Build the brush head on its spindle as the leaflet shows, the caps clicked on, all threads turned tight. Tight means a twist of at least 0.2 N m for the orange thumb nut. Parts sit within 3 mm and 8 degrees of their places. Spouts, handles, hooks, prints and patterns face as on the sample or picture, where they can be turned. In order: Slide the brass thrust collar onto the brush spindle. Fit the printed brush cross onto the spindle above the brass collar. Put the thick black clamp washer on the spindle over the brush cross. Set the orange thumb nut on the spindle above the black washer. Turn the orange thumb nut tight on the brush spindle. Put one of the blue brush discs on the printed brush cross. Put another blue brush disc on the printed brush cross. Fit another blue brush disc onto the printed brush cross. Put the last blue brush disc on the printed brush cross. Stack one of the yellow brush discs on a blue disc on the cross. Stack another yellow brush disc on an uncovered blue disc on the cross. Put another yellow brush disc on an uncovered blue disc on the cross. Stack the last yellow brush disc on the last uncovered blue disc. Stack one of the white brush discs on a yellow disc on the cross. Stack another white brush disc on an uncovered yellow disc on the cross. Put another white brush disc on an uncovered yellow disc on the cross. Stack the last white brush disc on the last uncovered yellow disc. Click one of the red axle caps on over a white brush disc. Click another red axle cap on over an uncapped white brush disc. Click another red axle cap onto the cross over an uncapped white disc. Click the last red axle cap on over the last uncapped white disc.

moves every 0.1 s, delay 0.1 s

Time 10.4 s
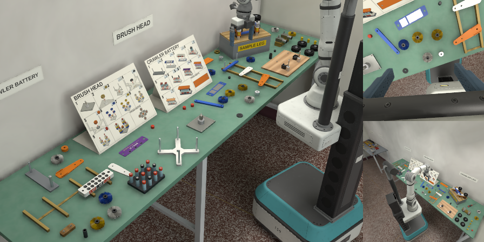C535 R572736747500600500581500558110e653654709

hold
R498503508500501500500
R494507521501503500500
R490512536501506501500
R488515545502507501500
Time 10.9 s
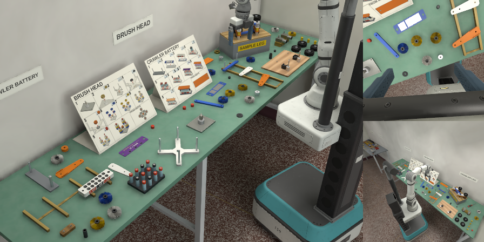C535 R570737752500600501583500556110e651655711

R488516549502507501500
R487517549503507501500
R487517550503508501500
R487517550503508501500
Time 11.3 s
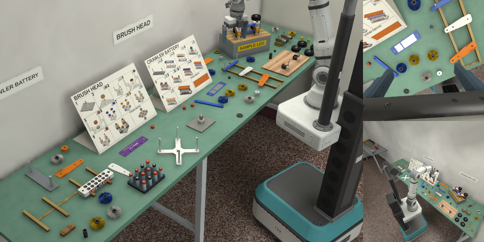C535 R565744772499600503588500547110e641658720

R487516550502508502500
R487517549502507502500
R487516549503507501500
R487517548503507501500
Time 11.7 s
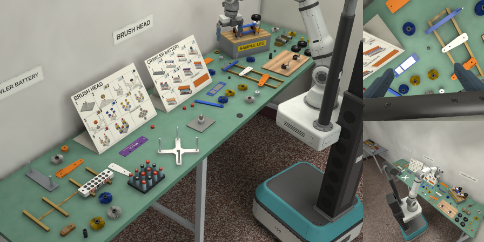C535 R560751792497600506593500537110e631664731

R488514543503507501500
R491512535502506501500
R495507522
R498503509
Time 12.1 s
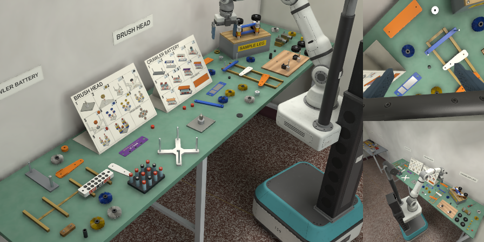C535 R556756809497600509596500528110e623672742

hold
hold
R500501502501501500460
R498507512505504501460
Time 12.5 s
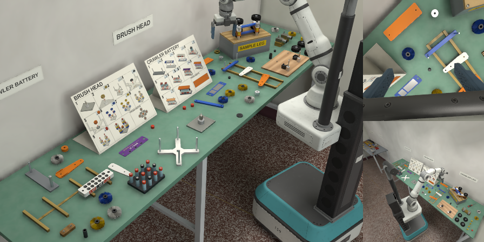C535 R556757810497600509596500528110e622674744

R496513522509507501460
R495519532513509501460
R495522538516510501460
R495524540517511502460
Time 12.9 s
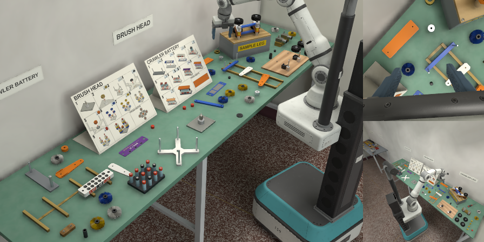C535 R554762820498597523598498518077e620676746

R495524539517511502500
R495522538517512502500
R495521536517512501500
R496519532517511501500
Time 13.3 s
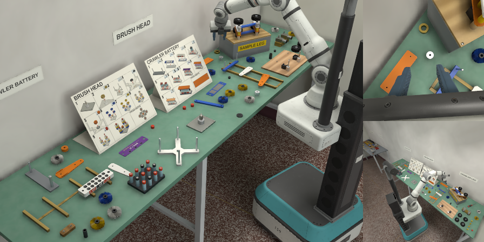C535 R552772836502589545600497501042e615683751

R498518530516510502500
R499521530512508502500
R499526532508505501500
R500531533
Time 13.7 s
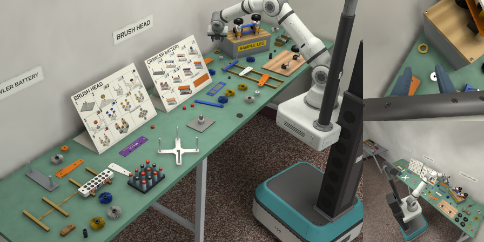C535 R552780849508579560599500488042e609692756

R501531531
R503528526
R502525521
R503522518
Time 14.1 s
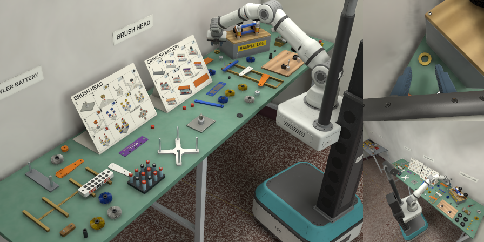C535 R552792860508578562599500487042e605704765

R503520516
R501512510
R500504504
hold
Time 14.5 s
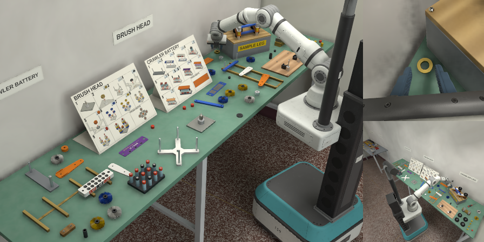C535 R553799866508578562599500487042e605712769

hold
R502508505
R504515510
R504519512
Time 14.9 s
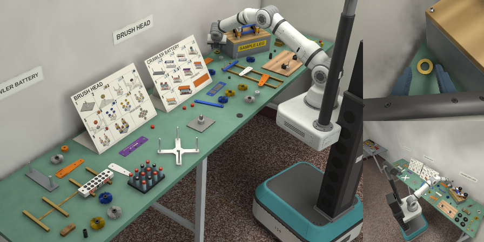C535 R553801867508578562599500487042e605713770

R502515510
R502512507
R501509507
R501506504
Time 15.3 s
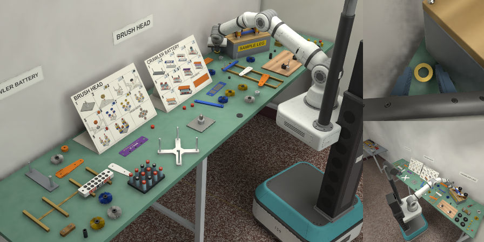C535 R554807871508578562599500487042e604719773

hold
hold
R500499500500500500488
hold
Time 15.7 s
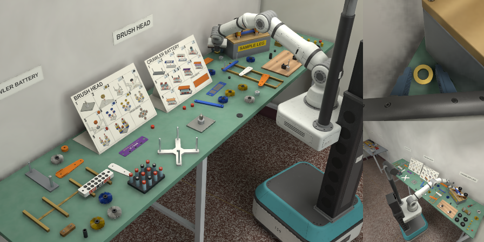C535 R554808872508578562599500487042e604721774

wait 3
R500500500500500500494
hold
hold
R500492494
R499483487
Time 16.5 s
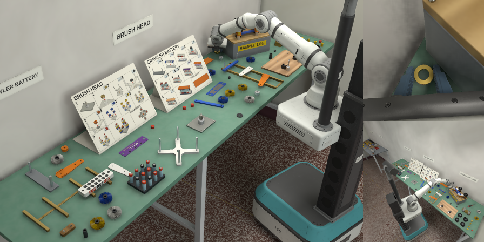C535 R554808872508578562599500487034e604721774

R498474481500499500500
R497471476500498500500
R496465470500497500500
R495459464500497500500
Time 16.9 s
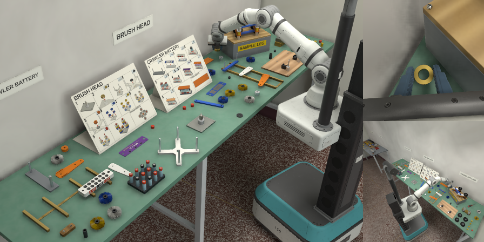C535 R554800865507578562599500488034e605711769

R497459459500497500500
R499464455500496500500
R502471451499494500500
R505477447499491500500
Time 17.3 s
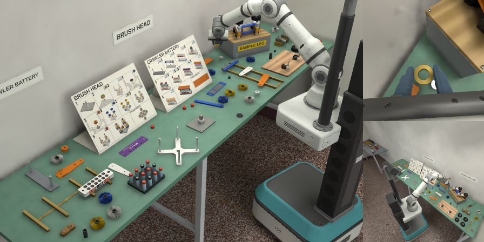C535 R552784849504578563600501493034e609693757

R509486445500489499500
R511493444500488500500
R512498444499488500500
R512499443499490500500
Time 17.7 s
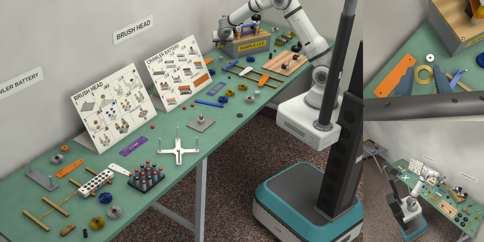C535 R555778827495577563600500508034e616678744

R510499443500491499500
R507499442500491500500
R505500442500492500500
R503500441499492500500
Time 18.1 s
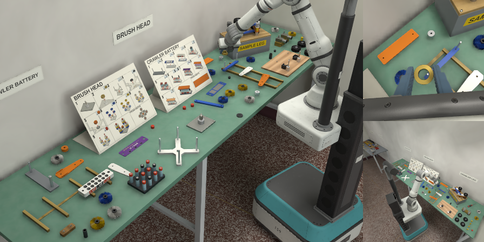C535 R559777804486577562598500522034e623668731

R500500441499491500500
R497500442500491500500
R494501442500491500500
R492501442500491499500
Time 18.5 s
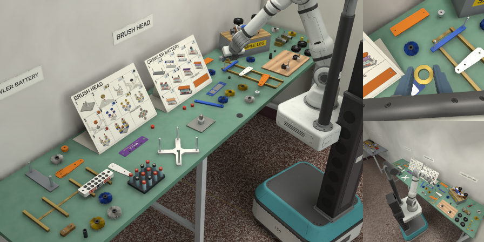C535 R559777780479577560594500533034e627663720

R492500442499492500500
R491500442499494500500
R491501442500494500500
R491501442500494500500
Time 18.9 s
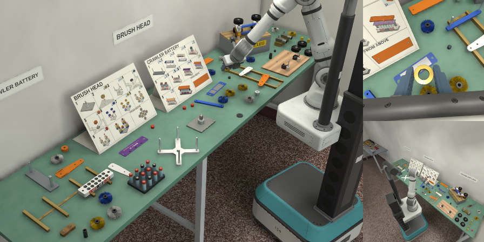C535 R556778756472578557590500543034e629661711

R491501442500494500500
R491501442499494500500
R491501442499494500500
R491501442499494500500
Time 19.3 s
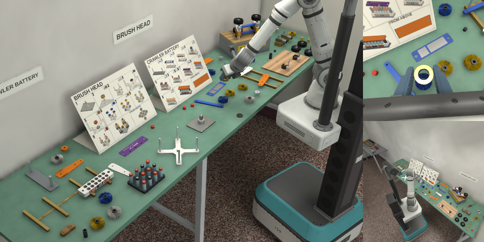C535 R552778733468577555586500551034e628661702

R491501442500494500500
R491501441500494500500
R491500442500494500500
R491500442500494500500
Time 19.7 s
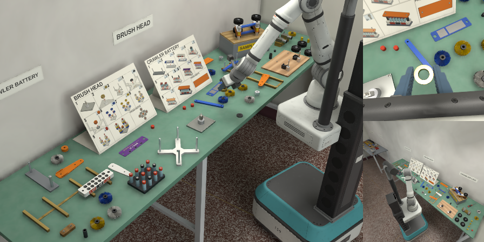C535 R548778709463577552582500558034e627662693

R491501442499494500500
R492501444499494500500
R493500452500494500500
R495500463500496500500
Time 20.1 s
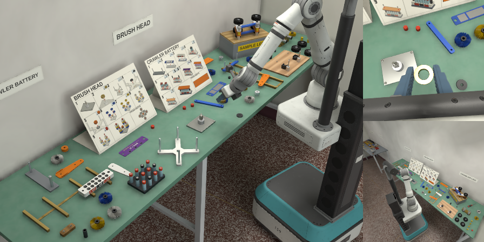C535 R544779685459578548577500564034e624665683

R497500479
R499500493500499500500
hold
hold
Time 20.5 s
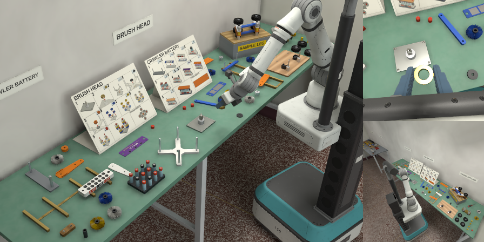C535 R542779675458578547574500567034e623667678

hold
hold
R488501505500502500500
R476503509500504500500
R464505514500506500500
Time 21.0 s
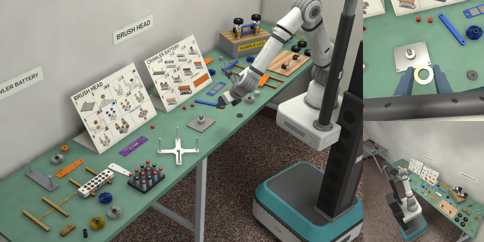C535 R541779676458577547574500567034e622667679

R460507515500507500500
R462514514500507501500
R468522512500505501500
R480525508
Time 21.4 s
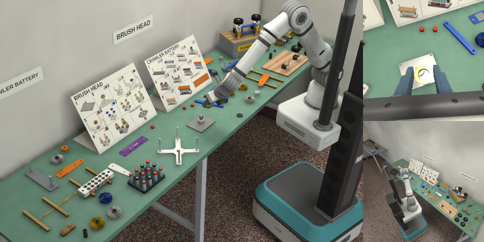C535 R526782682463578551581500559034e610674679

R491523503
R498514500500500500500
hold
R501500500
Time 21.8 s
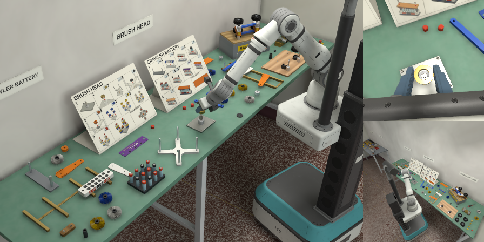C535 R520791684463578552582500558034e603681677

hold
R500501500
R500505500
R501510500
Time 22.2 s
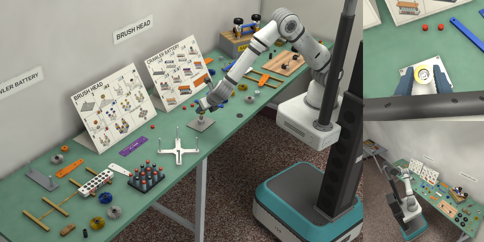C535 R520791684464578551582500558034e602681677

R501512500
R501511499
R500509500
R500507500
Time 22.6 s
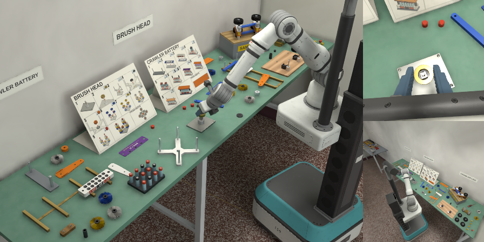C535 R521796684464578551582500558034e600683677

hold
hold
hold
R501504500
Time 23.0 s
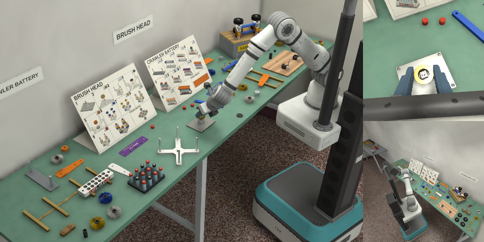C535 R520798684463578551582500558034e599684676

R500508500
R500510500
R500507500
R501504500
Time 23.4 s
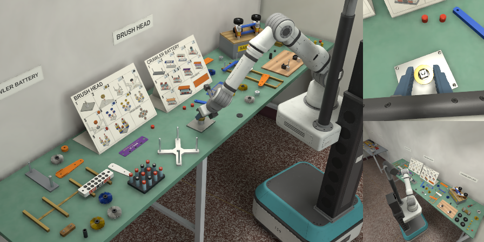C535 R520801684464578552582500558034e598686676

hold
hold
R500501500500500500513
hold
hold
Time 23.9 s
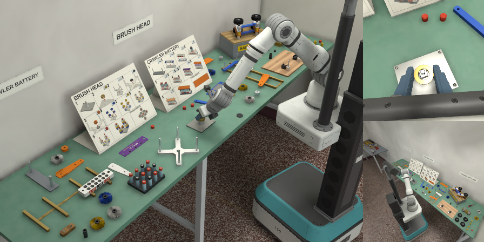C535 R520801684463578551582500558034e598686676

hold
R501497500
R500484500
R500467500
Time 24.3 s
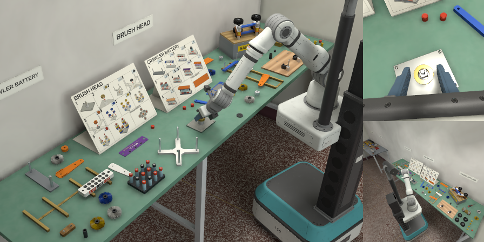C535 R520801684463578551582500558047e598686676

R499452499
R498447497500500500521
R495451491500497498500
R492459485500493496500
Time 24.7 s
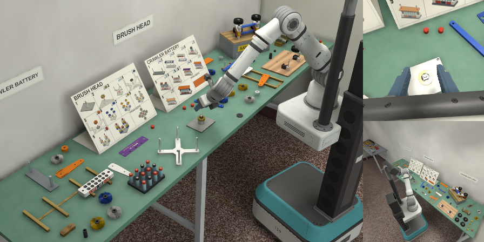C535 R520785683463578551582501558047e606678678

R491472483500488494500
R491482485500484493500
R492489486500482493500
R491490484500482492500
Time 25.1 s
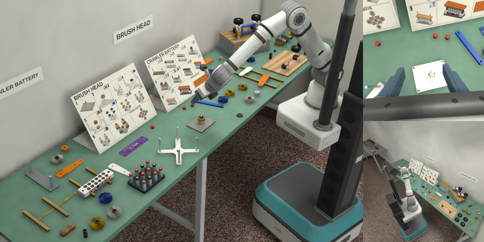C535 R517772677462581545572495570068e610674680

R491492482500482492500
R490493481499482492500
R490494481499482492500
R490495480499482492500
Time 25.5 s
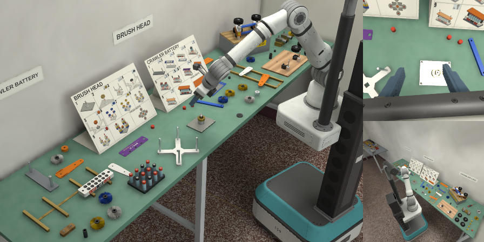C535 R513768670461585535551488585068e611674680

R490496479500482492500
R490497479500482492500
R490499479500482492500
R490501480499482491500
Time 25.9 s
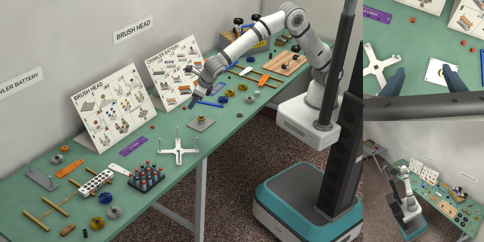C535 R509767662464590525526484595068e608676679

R490502480499482491500
R490503480499482492500
R491504480500482492500
R491505480500482492500
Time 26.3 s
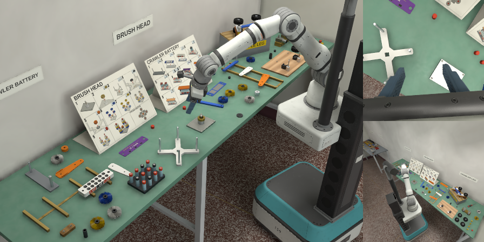C535 R505767653470594515499484599068e603681677

R491507480499482492500
R491509481499482492500
R492510481499482492500
R492511481500482492500
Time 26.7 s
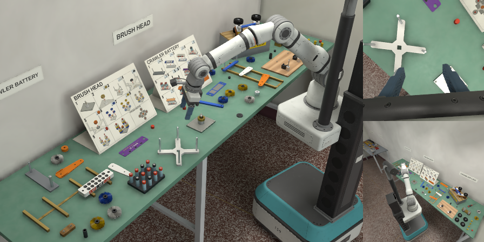C535 R501770645478597508472486595068e596688674

R491511480499482492500
R491511481499482492500
R492511483499482492500
R493510484500482493500
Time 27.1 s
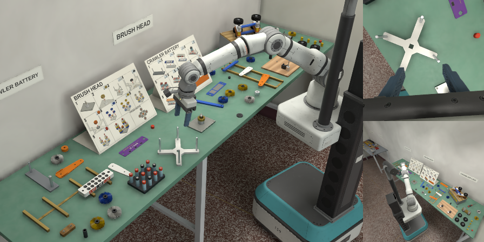C535 R497774637489599502447492585068e588700671

R494510486500483493500
R495512487500486493500
R495519490499491496500
R496524492
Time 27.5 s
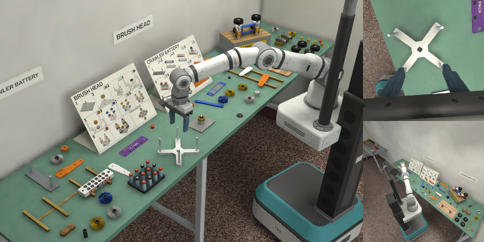C535 R495779631499600500429499570068e581716667

R498517495500500500500
R499507498
hold
hold
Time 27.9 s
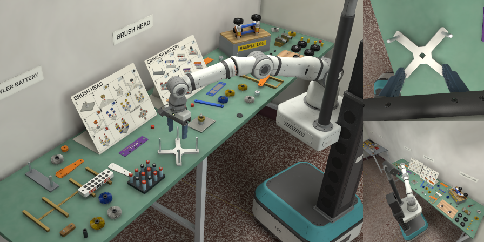C535 R494785629500600500426500568068e579723665

R500500500
hold
R500507500
R501519500
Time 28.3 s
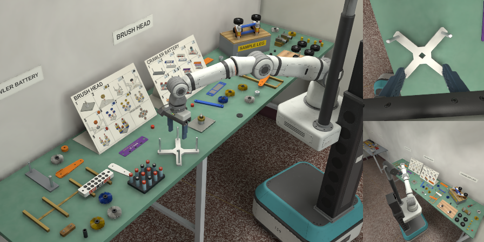C535 R494785629500600500427500568068e579723665

R501530499
R501535499
R501535499
R501534500
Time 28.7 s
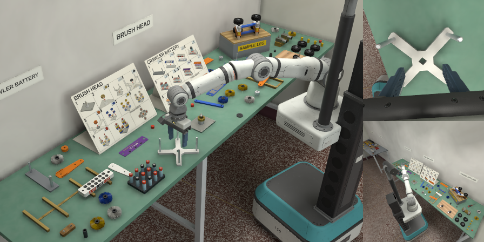C535 R494798629500600500427500568068e578726665

R501529500
R501524500
R500515500
hold
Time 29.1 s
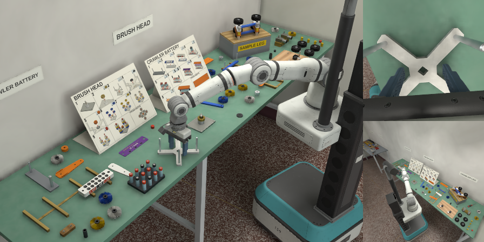C535 R494809629500600500427500568068e577730664

hold
hold
R500500500500500500478
hold
hold
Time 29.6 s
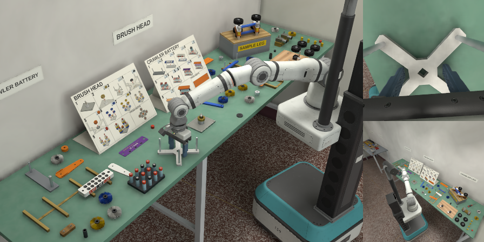C535 R494810629500600500427500568068e577731664

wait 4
R500500500500500500494
hold
hold
hold
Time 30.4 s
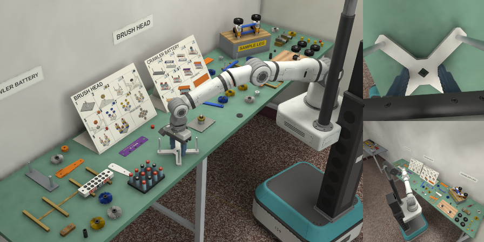C535 R494810629500600500427500568051e577731664

hold
R500484500
R500468500
R500452500
R501447501
R503445505
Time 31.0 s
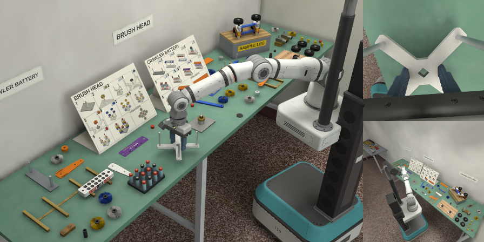C535 R494799629500600500427500568051e578726665

R506447511500501500500
R510458521500505500500
R514469529500509500500
R517482534500514500500
